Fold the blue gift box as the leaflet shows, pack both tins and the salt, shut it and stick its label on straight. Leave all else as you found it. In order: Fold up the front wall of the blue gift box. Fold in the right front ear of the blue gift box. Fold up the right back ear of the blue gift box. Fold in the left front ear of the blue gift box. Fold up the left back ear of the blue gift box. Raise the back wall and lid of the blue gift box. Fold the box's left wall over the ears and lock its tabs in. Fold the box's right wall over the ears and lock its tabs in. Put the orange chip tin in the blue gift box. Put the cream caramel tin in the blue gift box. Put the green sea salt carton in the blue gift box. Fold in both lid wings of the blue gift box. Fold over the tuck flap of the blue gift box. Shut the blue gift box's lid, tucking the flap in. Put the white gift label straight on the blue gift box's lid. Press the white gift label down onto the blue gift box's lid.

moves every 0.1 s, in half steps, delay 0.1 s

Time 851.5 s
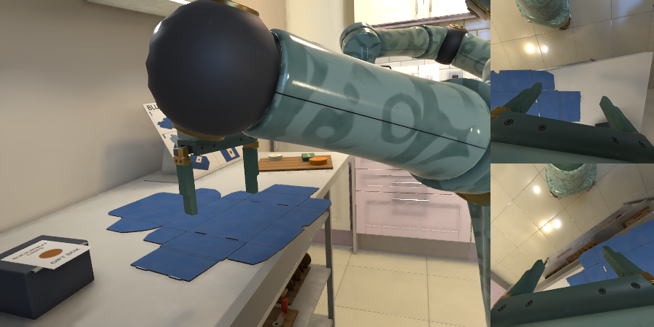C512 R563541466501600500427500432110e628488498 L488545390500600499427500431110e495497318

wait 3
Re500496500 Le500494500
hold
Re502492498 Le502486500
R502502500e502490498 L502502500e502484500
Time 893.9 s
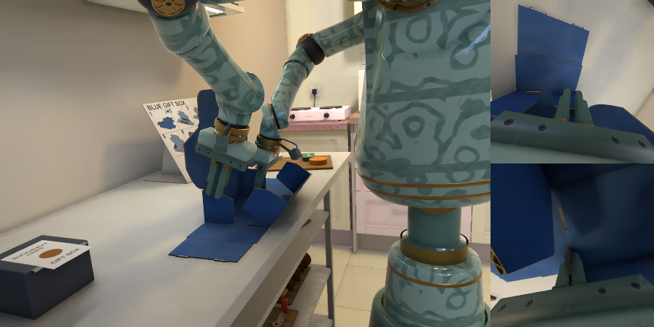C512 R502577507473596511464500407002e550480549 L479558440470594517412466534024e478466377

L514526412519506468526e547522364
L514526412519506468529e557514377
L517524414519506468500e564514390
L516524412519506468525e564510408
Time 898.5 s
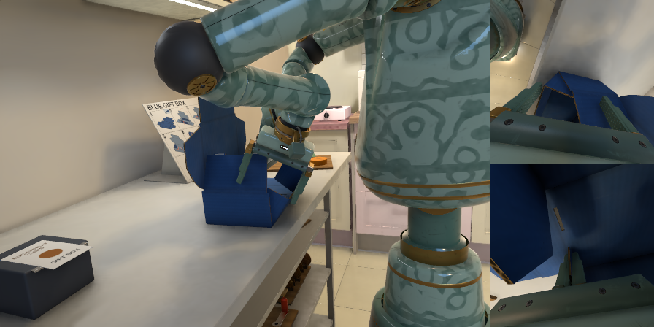C512 R502577507472595511463500407002e550480549 L506558446460589523411457511110e482491378

L469498530485504510500
L477500525484508504500
L484504520484516498500
L492508517483522492500
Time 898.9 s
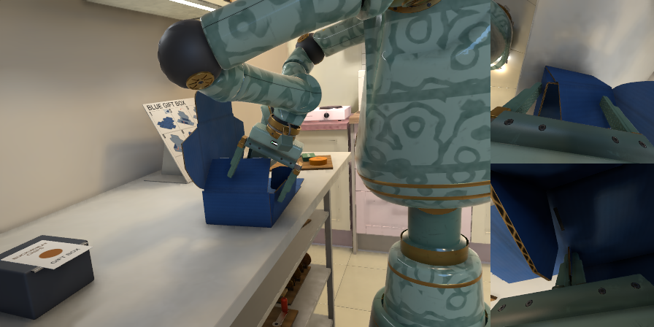C512 R502577507472595511463500407002e550480549 L500558452456589516414454522110e482488389

L498512518486516485500
L498516520492508481500
L498518518491502475500
L498518514491500471500
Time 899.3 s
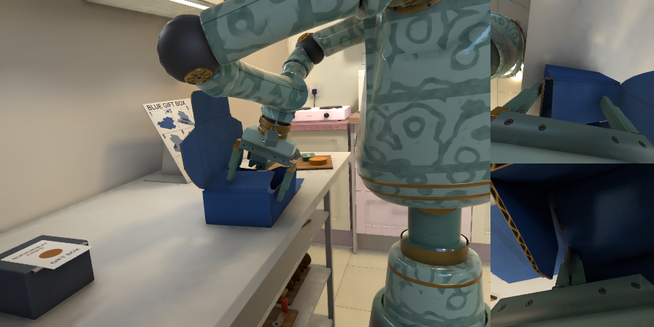C512 R502576507473596511463500407002e550480549 L500560455469595511411467531110e481487390

L498518514491502469500
L497520512491502469500
L497524508491500471500
R502520502 L496526504491500475500
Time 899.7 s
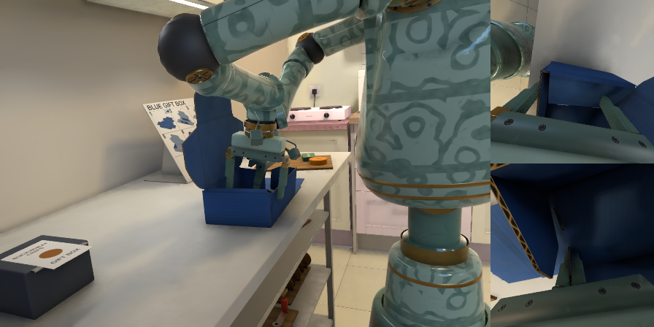C512 R502576507473596511463500407002e550480549 L500563458489599504406489533110e481487391

L496526498494500479500
L495526492494500479500
L495526489494500479500
L497524488494500481500
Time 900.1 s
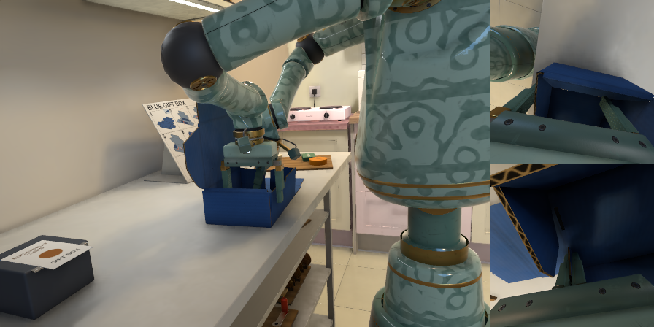C512 R502576507473596511463500407002e550480549 L500568457503600499406503534110e482489391

L508522479497512492500
L519518470503526506500
L513512472505532510500
L502508480503534510500
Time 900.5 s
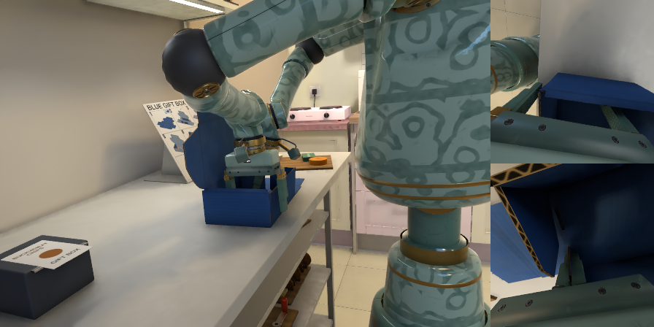C512 R502576507473596511463500407002e550480549 L502571452505600498412505546110e483492388

L494508483501534510500
L492506485501534510500
L490506485501534510500
L490506485499532510500
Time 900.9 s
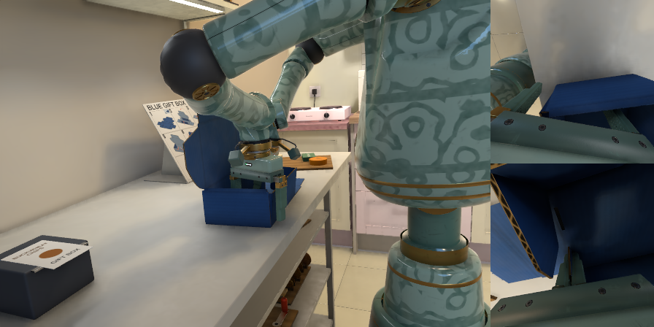C512 R502576507473596511463500407002e550480549 L501573448496600501429497571110e483493383

L493506487499532510500
L493504487501534510500
L493504487501534508500
L491504489501532510491
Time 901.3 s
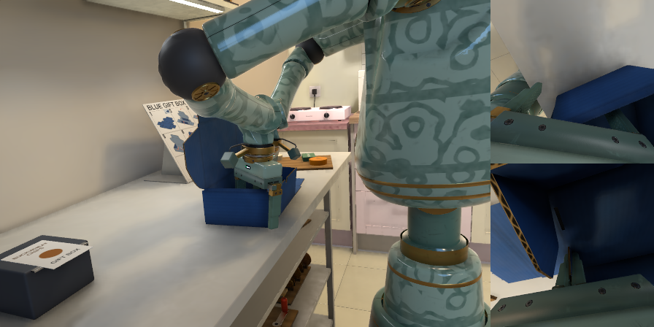C512 R502576507473596511463500407002e550480549 L500574446489599503447492585110e483493381

L487504495499532510500
L482502502495532511491
L479500508495532513500e496488515
L479500510495532513490
